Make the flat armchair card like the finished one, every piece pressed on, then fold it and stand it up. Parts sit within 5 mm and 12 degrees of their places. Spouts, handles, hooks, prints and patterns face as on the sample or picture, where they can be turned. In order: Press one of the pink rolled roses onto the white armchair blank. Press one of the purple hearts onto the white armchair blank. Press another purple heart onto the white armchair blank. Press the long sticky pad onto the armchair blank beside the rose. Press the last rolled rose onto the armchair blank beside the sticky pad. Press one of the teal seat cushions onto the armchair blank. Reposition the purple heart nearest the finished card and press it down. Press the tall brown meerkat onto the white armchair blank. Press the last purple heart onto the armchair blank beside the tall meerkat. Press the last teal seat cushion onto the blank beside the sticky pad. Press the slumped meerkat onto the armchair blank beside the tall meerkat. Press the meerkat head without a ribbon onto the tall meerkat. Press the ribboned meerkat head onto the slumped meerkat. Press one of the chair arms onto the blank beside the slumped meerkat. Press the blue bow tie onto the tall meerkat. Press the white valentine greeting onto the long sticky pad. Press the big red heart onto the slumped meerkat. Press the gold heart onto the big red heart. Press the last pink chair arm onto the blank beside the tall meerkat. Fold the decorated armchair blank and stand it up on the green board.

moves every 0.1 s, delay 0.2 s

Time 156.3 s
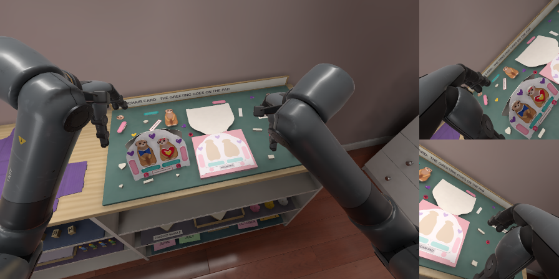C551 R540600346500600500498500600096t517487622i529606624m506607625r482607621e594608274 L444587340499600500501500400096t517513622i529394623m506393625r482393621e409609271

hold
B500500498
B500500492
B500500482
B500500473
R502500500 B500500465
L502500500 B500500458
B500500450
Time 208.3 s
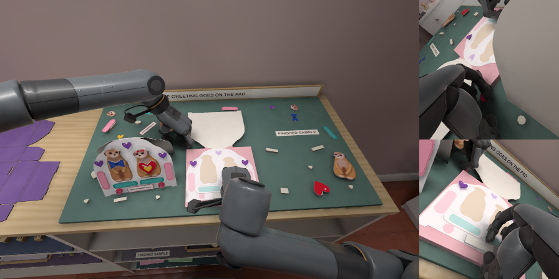C551 R513631312499600496507504600006t517530607i525562609m506544571r487541563e593613264 L474632362488599503403488520013t517475608i526433609m506457575r487460567e403554304

R500506500
R500507501
Rt500501500
hold
Ri500502502
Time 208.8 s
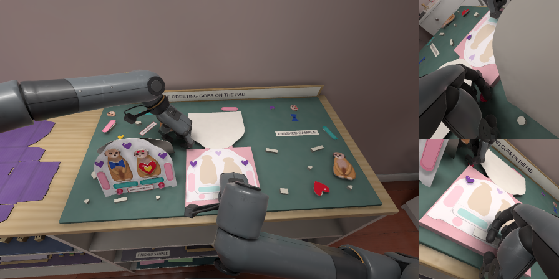C551 R512633310499600493508507599005t517530607i525560608m506544574r487541567e593614263 L474632362488599503403488520013t517475608i526433609m506457575r487460567e403554304

hold
R501502499t500497500i500506502 L500499500t500503500i500497500
R501497499 L500494500t500509501i501491500
R503491501499501499500i500507502 L500488501500498500500t500513504i501486504
R516483511500507499500 L504483502501488500500t500517511i501483512
R532480522501513500500i500499500 L509480504503478500500t500515514i501485515
R545487529501518500500 L518485504505472501500t500511511e496481497
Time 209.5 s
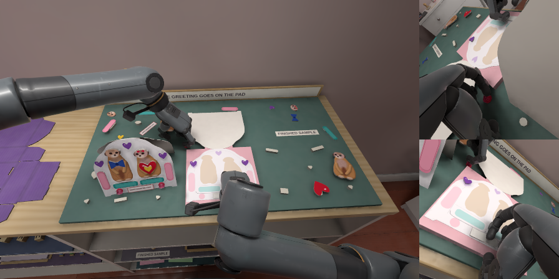C551 R514630310499600492509508599010t517528607i526567610m506544574r487541567e592614263 L474629362488599503402488516028t517484610i527422611m506457575r487460567e403553304

R552494533501521499500 L527491504506469502500e502481501
R554499534502522499500 L530495502507469503500
R553500534502522499500 L530498499507470503500
R553500535502522499500 L525499492508470503500
R553500535501522499500e506495503 L518500484508469504500
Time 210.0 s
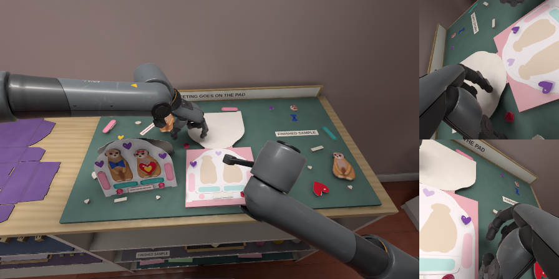C551 R539626327497600495544506589010t517528607i526565609m506544575r487541567e598611260 L486623364482598505409485462047t517497623i528410625m506457575r487460567e402545304

R553500535501522498500e505495509 L506500480508469505500
R554500536502522498500e502495512 L493501479508469506500
R555500536502523498500e501495514 L485501480508469506500
R554499535501522498500e500493518 L482502482507469506500
R554500535501522498500e499492522 L483503484506472506500
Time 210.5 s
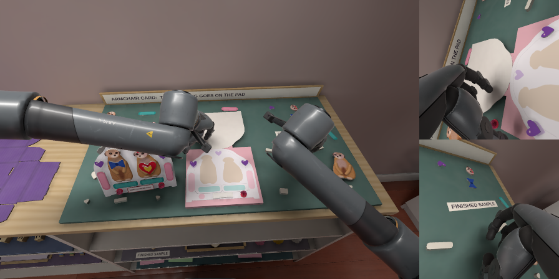C551 R569626347497600497577504564010t517528607i526565609m506544575r487541567e600609262 L489623354471595505446488417047t517498623i527410625m506457575r487460567e406549306

R554501536501522498500e498490525 L486503488504477506500
R554504536501522498500e496489527 L491502493502486504500
R551508534502521498500e495488527
R536514524501515498500
R520517513501509498500 L499501500
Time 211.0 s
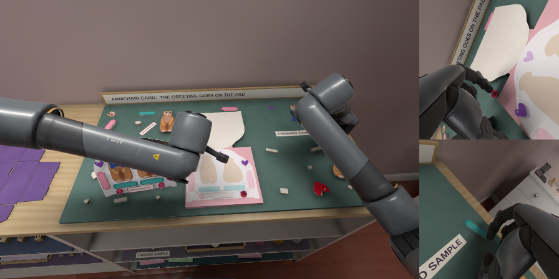C551 R598627366498600499596502527010t517528607i526565609m506544575r487541567e599604274 L482624348462593500484493402047t517498623i527410625m506457575r487460567e409553308

R508512505
hold
hold
hold
L500504499
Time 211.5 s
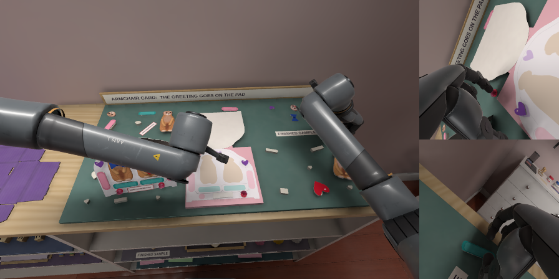C551 R606632371500600500599500515010t517528607i526565609m506544575r487541567e598602280 L482624348462592499484492402047t517498623i527410625m506457575r487460567e409553308

L500508498
L500510499
R500500500 L501509500
L501507500
L500505500
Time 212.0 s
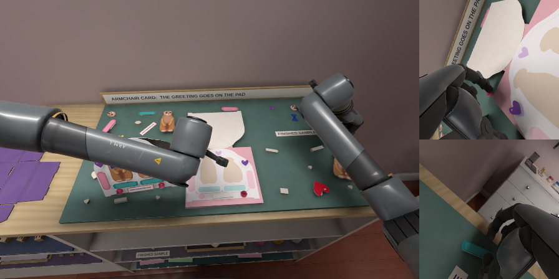C551 R606632371500600500599500516010t517528607i526565609m506544575r487541567e598602280 L482628347462592499484492402047t517498623i527410625m506457575r487460567e410554308

L498503502
L496501504
L494500508
L493500510
L493500510e498496499
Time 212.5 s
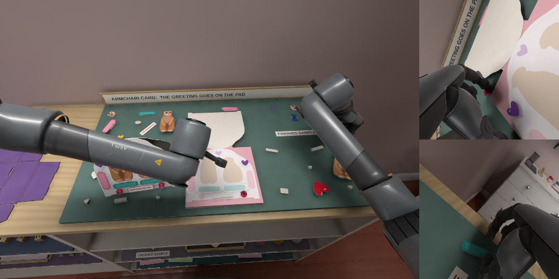C551 R606632372500600500599500516010t517528607i526565609m506544575r487541567e598602280 L481630349462592499484492402047t517498623i527410625m506457575r487460567e410556308

L493500511e498496499
L493500511e498496499
L493500510
L496500506
hold
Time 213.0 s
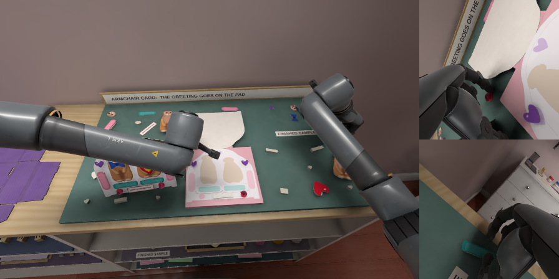C551 R606632372500600500599500516010t517528607i526565609m506544575r487541567e598602280 L477630355462592499484492402047t517498623i527410625m506457575r487460567e408554307

hold
L500494500t500498498i500503496
L501488501500498500500t500494493i499508489
L504486506503490496500t500488485i499511485
L506489512505482493500t500489486i499510488
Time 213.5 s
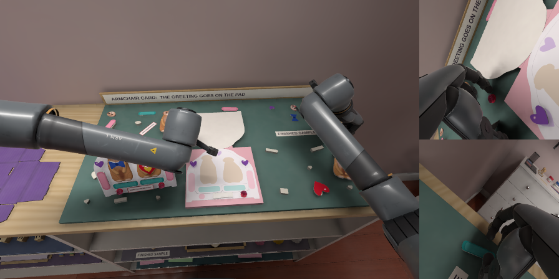C551 R606632372500600500599500516010t517528607i526565609m506544575r487541567e598602280 L476628356462592499484492402045t517496623i527413623m506457575r487460567e407553307

L500497516507476492500t500490491i499510494
L494505517508474493500t500490496i499510498e508510504
L492513512506481495500t500490499i499505500
L494516505504489498500t500496500i499505500
L497512501502495499500i500504500
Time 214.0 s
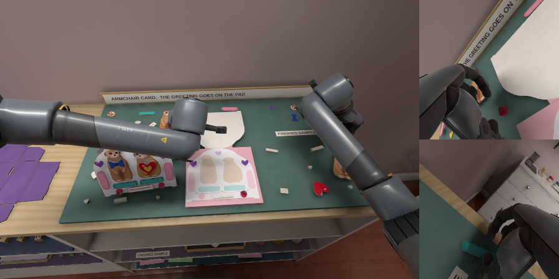C551 R606632371500600500599500516010t517528607i526565609m506544575r487541567e598602279 L476626363474597497521503402020t517480608i526430609m506457575r487460567e411556309

Lt500501500
R500500500 Lt500499500
Lt500496500
Lt500498499i500502499m500500499r500500499
L499502499500502500500i500500499m500499500r500500501
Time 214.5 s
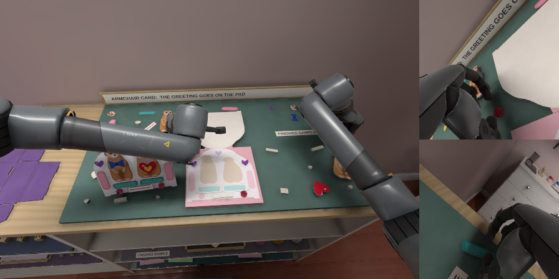C551 R606632372500600500599500516010t517528607i526565609m506544575r487541567e598602280 L475630364476597498528505404014t517476608i526434609m506457575r487460567e412559309

L499505499500504500500t500499500i500499500r500500501
L500508499t500499500r500500501
L500509499
L500508500
L500506500
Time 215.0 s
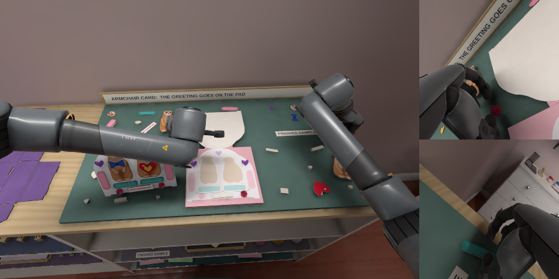C551 R606632372500600500599500516010t517528607i526565609m506544575r487541567e598602280 L475633363476597499524505403012t517473608i526434609m506456575r487460567e411560309

hold
L500501500
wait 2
L500501500
L500502500
L500502499
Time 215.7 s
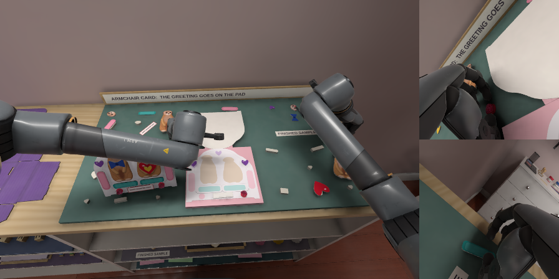C551 R606632372500600500599500516010t517528607i526565609m506544575r487541567e598602280 L475635363476597499524505403012t517473607i526434609m506456575r487460567e412561309

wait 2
Li500501500
Lt500498500i500502500
L500501500t500495500i500504500
Li500504500
Li500504501
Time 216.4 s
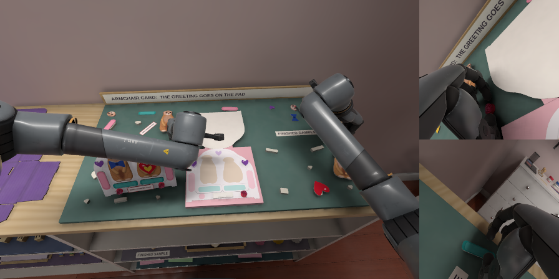C551 R606632372500600500599500516010t517528607i526565609m506544575r487541567e598602280 L475635363476597499524505403010t517472607i526435608m506456575r487460567e412562309

L500500499i500504501
Li500504500
Lt500502499i500501499r500500499
Lt501499498i500501498m500500497r500500497
Lt500500499i500500499
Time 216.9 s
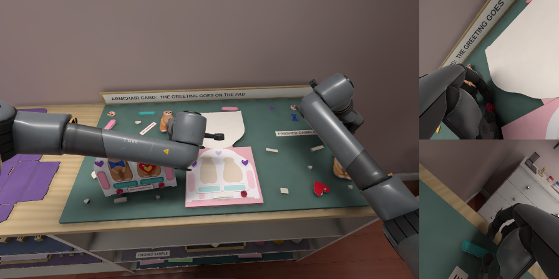C551 R606632372500600500599500516010t517528607i526565609m506544575r487541567e598602280 L475635363476597499524505403005t517469608i525440609m506456575r487460567e412561309

Lt500498500i500501500m500500497r500500497
Lm500500497r500500497
Lm500500497
Li500502500r500499498
hold
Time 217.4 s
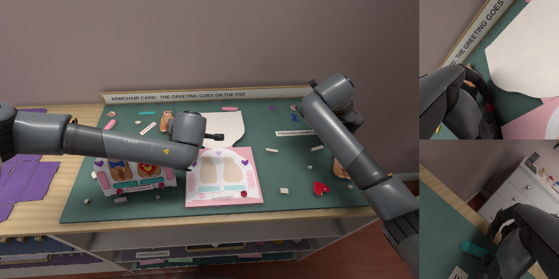C551 R606632372500600500599500516010t517528607i526565609m506544575r487541567e598602280 L475635363476597499524505403005t517469607i525440608m506456571r487460563e412562309

Lt501498500
hold
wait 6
L500496500
L500490500500502500500
L506482498499510501500
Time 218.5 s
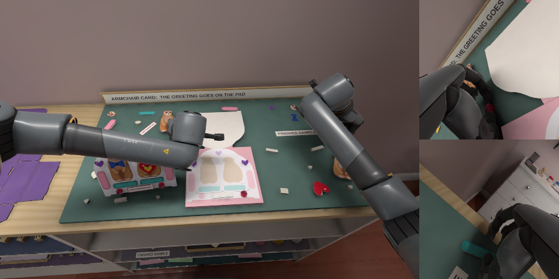C551 R606632372500600500599500516010t517528607i526565609m506544575r487541567e598602280 L475635363476597499524505403005t517469608i525440609m506456569r487459561e412561309

L512478495498520502500e492480498
L516482493498527501500
L517488492498530501500
L516493490497530501500
L516495489497530500500
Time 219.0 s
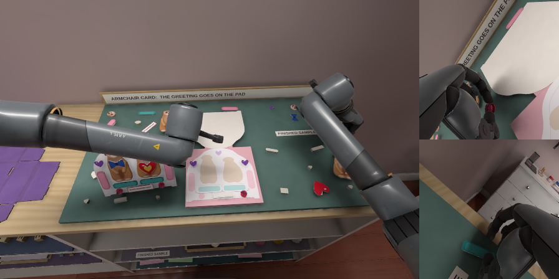C551 R606632372500600500599500516010t517528607i526565609m506544575r487541567e597602280 L480626361474597505492503400005t517469608i525440609m506456569r487459561e408555308

L515496488497530500500t500497499i500503499m500500499r500500499e490488494
L514496486497531500500e490486493
L513497484497531499500t500496498i500504498m500500498r500499498e490488492
L512499483496530499500m500500498r500499498
L510499482496530499500m500500498
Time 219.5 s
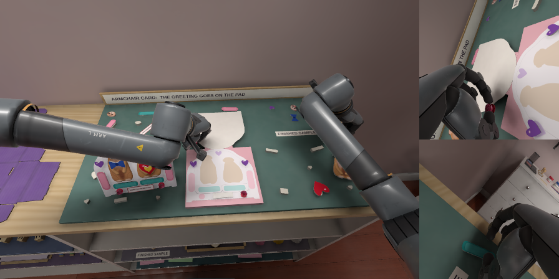C551 R606632372500600500599500516010t517528607i526565609m506544575r487541567e597602280 L489624355478597514438497421004t517469608i525440609m506456568r487459561e403549304

L508500481497531499500m500500498r500500499
L507499480497531498500t501497499r500500499
L506500478497530498500e502475498
L504500476497530498500
L502501476498530498500
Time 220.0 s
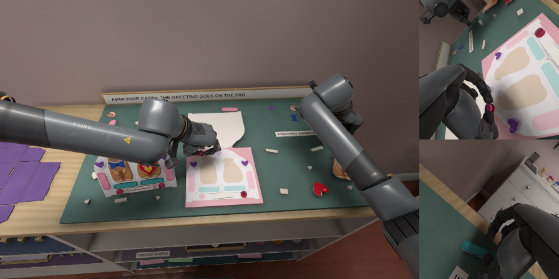C551 R606633372500600500599500516010t517528607i526565609m506544575r487541567e598602280 L495624345490598518405496469004t517468607i525440609m506456566r487458558e400542301

L501501478498529497500e507481501
L501501478499528497500e497504499
L500501475499528497500e491519498
L499502472499530497500
L498504471500531496500
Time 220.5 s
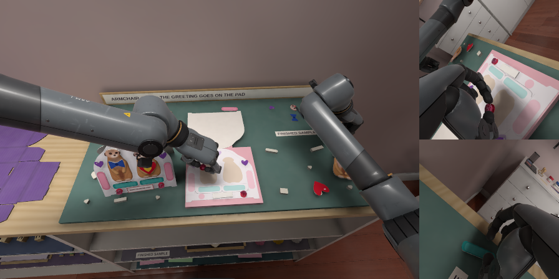C551 R606632372500600500599500516010t517528607i526565609m506544575r487541567e597602280 L497624332505598518403500523004t517468607i525440609m506456565r487458558e402532301

L497506471501531496500
L497508475501527497500
L497511480501521498500e503512504
L498510488501512499500t501498500
L499504496500505500500i500503499m500500501r500500501
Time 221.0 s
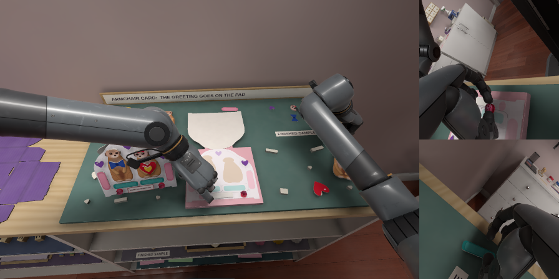C551 R606633372500600500599500516010t517528607i526565609m506544575r487541567e598602280 L496628318519597514428505569004t517468607i525440609m506456565r487458558e398543300

Lm500500502r500501502
hold
Lm500500502
R499503501 L500503500500499500500
R497506502 L501506500500498500500
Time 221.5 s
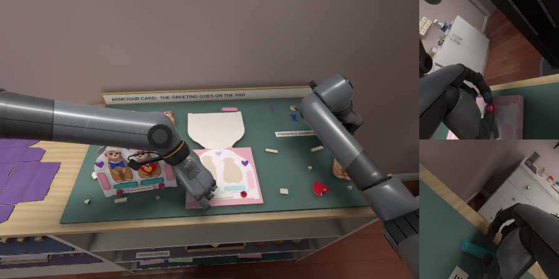C551 R606633372500600500599500516010t517528607i526565609m506544575r487541567e597602280 L496630316521597512433505575004t517469608i525440609m506456567r487459560e399545301

R497508502 L501508500500498500500
R499509501 L500507500
R500508500 L499504500
R500506499 L500501500
R500504499
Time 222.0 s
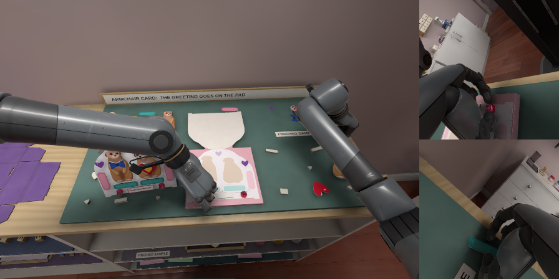C551 R605637372500600500599500516010t517528607i526565609m506544575r487541567e596603280 L496633316520597513432505573004t517469608i525440609m506456568r487459560e399547301

R500502500
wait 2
Rt501503500i500496500 Lt501499500i500502499r500500501
R500501500t500504500i499495500 Lt500499500i500501500r500500501
Lt500501500i500499500r500500499
Rt500503500i500495500 Lt500502500i500498500r500500499
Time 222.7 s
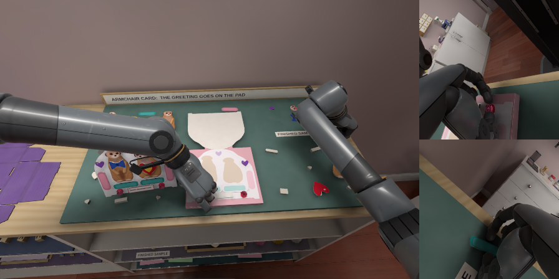C551 R606638372500600500599500516008t517529607i525563609m506544575r487541567e596603280 L496633316520597513432505573004t517469608i525441609m506456568r487459560e400547301

Ri499495500 Lt500503500i500497500
Lt500502500
Rt500498500i500499499
Rt501501499i500497498m500500497r500500497
Ri500498498
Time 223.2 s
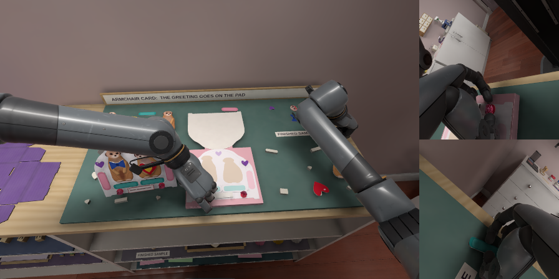C551 R606638372500600500599500516003t517531608i525558609m506544575r487541567e596603280 L496633316520597513432505573008t517472608i525438609m506456568r487459560e399547301

Rt501504499i500496499m500500497
Rm500500497r500500497
Rm500500497r500500497
Rm500500497 Li500499500m500500501r500500501
Ri500496498m500500497r500500497 Lt500499500m500500503r500500503
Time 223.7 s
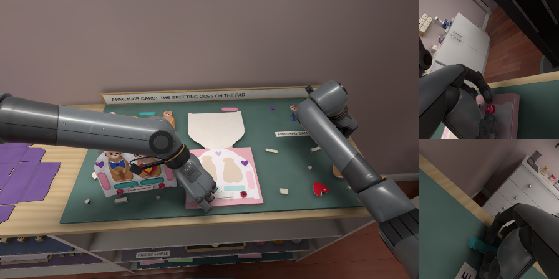C551 R606638372500600500599500516003t517531607i525558609m506544570r487541563e596603280 L496633316520597513432505573009t517472608i525437609m506456568r487459560e400547301

hold
Rm500500497r500501498
hold
hold
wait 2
L500493500
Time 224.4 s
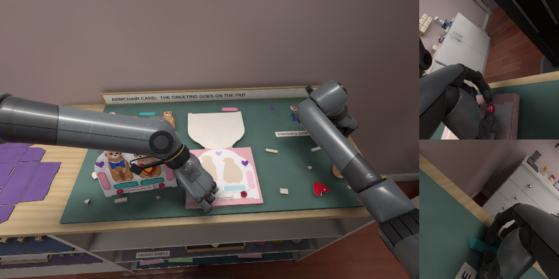C551 R606638372500600500599500516003t517531607i525558609m506544565r487542559e596603280 L496633316520597513432505573008t517471608i525436609m506456571r487459563e400547301

L499487502501499500500
L496490509503499503500m500501502r500501502
L494498515505499505500m500501503r500501503
L496503512
L499505504501499501500m500500502r500500502
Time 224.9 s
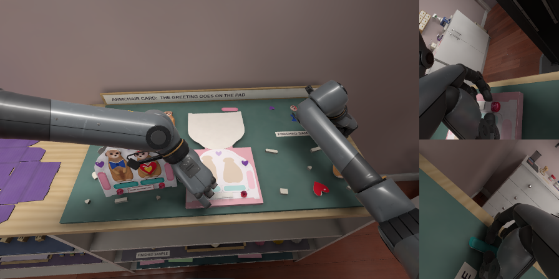C551 R606638372500600500599500516003t517531607i525558609m506544565r487542559e596603280 L495629318518597516431500572008t517471608i525436609m506456572r487460564e399545301

L500506500e503498502
L500506500r500500501e501499501
L500505500
hold
hold
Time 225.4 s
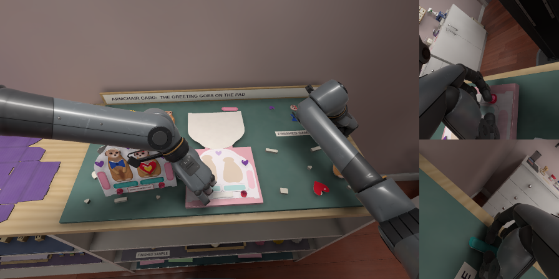C551 R605637372500600500599500516003t517531607i525558609m506544565r487542559e596603280 L494631320516597518430498571007t517471608i525438608m506457575r487460566e400543302

R500496501 L499498501t500503500i500494502
R498490500500499500500 L500492503t500509500i501487502
R487479494500494500500 L507487511499495503500t501513501i502483501
R474472487500489500500 L514485520498490506500t500512502i501488501
R461478480500483500500e507504485 L517488532498485508500t500508501e523489516
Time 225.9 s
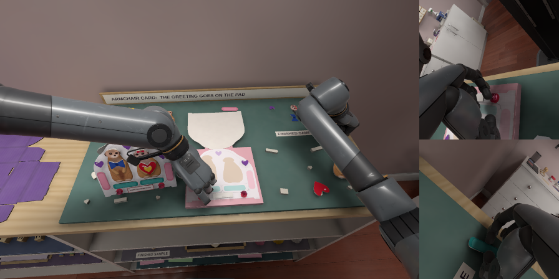C551 R604634372500600500598500517003t517531607i525558609m506544565r487542559e596603279 L495629321515597518429498571016t517476608i526430610m506456575r487460566e400543301

R451490475499478500500e507507480 L514492543497481509500e526490516
R447497474499476500500e504509480 L504495550497478508500e521493512
R445500473499476500500e502508482 L492497553497477507500e514496508
R444500473499476501500e501506484 L480498553497475506500e507498503
R444500473499476501500e500505487 L472499551497474504500e500499500
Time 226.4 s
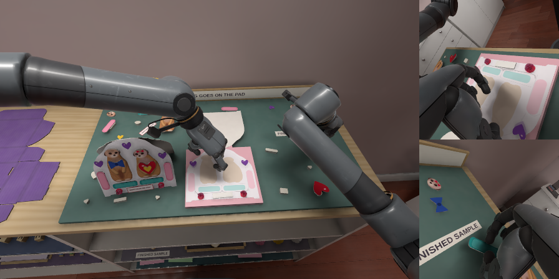C551 R580626360501600500585499552003t517531608i525558609m506544565r487542559e599605271 L499623343495599513411490544031t517486609i527421610m506456575r487460566e410538308

R445501473500476501500e499504490 L467501548498473501500e494501497
R446501473500476501500e498503494 L464502545498473498500e491503495
R445500473499476500500e497503498 L461503543498476496500
R445501473499476500500e495503501 L459504542499479494500
R445501473499476501500e494504504 L460507539500487493500
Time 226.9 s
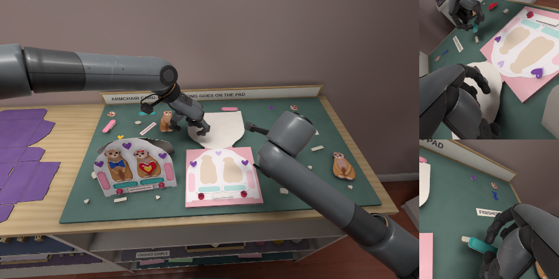C551 R551626345500600500554500584003t517531608i525558609m506544565r487542559e600608265 L482623369490599502401490496031t517486609i527421610m506456575r487460566e411539308

R445500473499477501500e491505507 L462510536500494493500
R446500474500482501500e483507511 L473512525500498495500
R446501474500487501500e475509514 L485513513
R447503473e467512515 L494508505501500499500
R451505475500498500500e464512513
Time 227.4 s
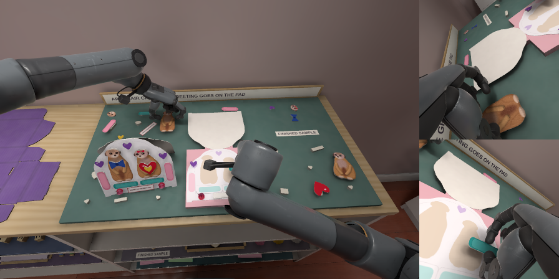C551 R521626330500600500518500598003t517531608i525558609m506544565r487542559e594611268 L464628386501600500402501479031t517486609i527421610m506456575r487460566e409549308

R464509482e473509507
R480512490
R492508496
hold
hold
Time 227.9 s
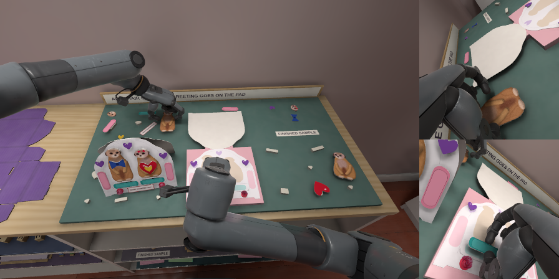C551 R502630320501600500514500599003t517531608i525558609m506544565r487542559e580616273 L463629387501600500402502479031t517486609i527421610m506456575r487460566e409551308

hold
R502503499
R503506497500499500500
R502507498
R501506499
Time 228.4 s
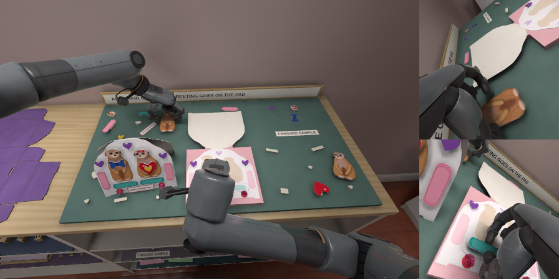C551 R502632320500600500514500599003t517531608i525558609m506544565r487542559e580616273 L463629387501600500402501479031t517486609i527421610m506456575r487460566e409551308

R501504500
hold
R500501500
hold
Rt500502499i500497498r500501499
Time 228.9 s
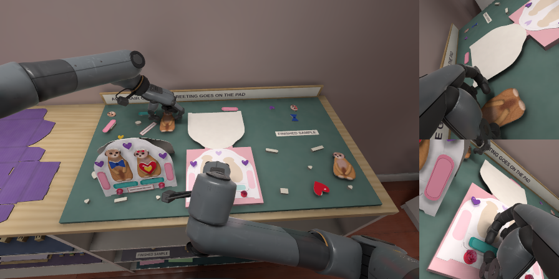C551 R502633319500600500513500599003t517531607i525558609m506544565r487542559e581616271 L463629387501600501402501479031t517486609i527421610m506456575r487460566e409551308

Rt500501500i500499500r500500499
R500500500t500499500i500501500r500499500
Rt500498500i500502500r500499501
Rt500497500i500503500
Rt500498500i500504500m500500502r500500502
Rt500501500m500500505r500499504
